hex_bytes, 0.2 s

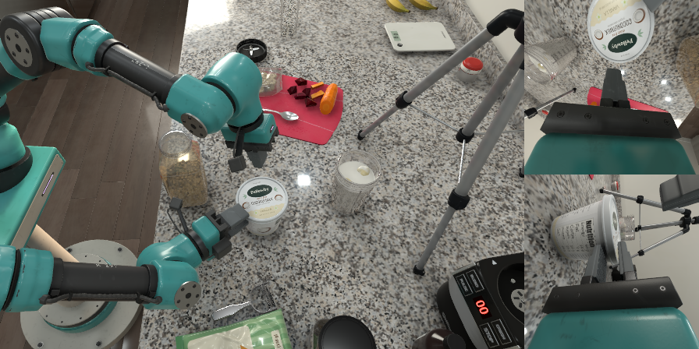R -47 681 367, 75 10 65, 8 -100 6, 22. L -4 590 457, 24 97 -10, -91 26 31, 0. Camera 782, 0 82 57, 100 0 0

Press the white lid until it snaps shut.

8038008048007FF800AE77FD801800800800800FFF
